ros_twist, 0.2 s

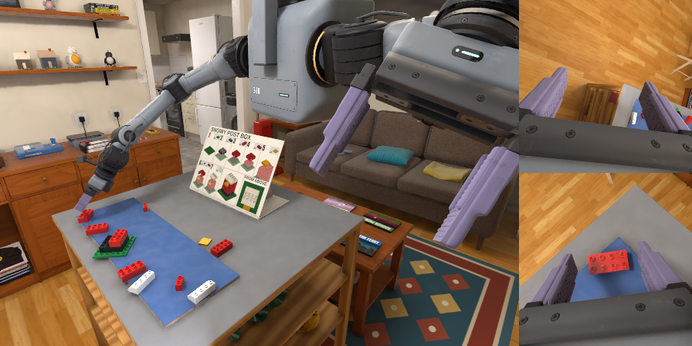R 592 -463 78, 62 -21 -75, -32 -95 0, 79. L 325 531 452, 59 -3 -80, 38 -87 32, 94. Base. Camera 508 658 551, -46 -80 -38, -86 51 -2

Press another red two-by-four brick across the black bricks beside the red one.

right_twist: {linear: {x: 0.000, y: 0.000, z: 0.000}, angular: {x: 0.00, y: 0.00, z: 0.00}}
right_gripper: {position: 0.079}
left_twist: {linear: {x: 0.000, y: 0.000, z: 0.000}, angular: {x: 0.00, y: 0.00, z: 0.00}}
left_gripper: {position: 0.094}
cmd_vel: {linear: {x: 0.000, y: 0.000}, angular: {z: 0.00}}
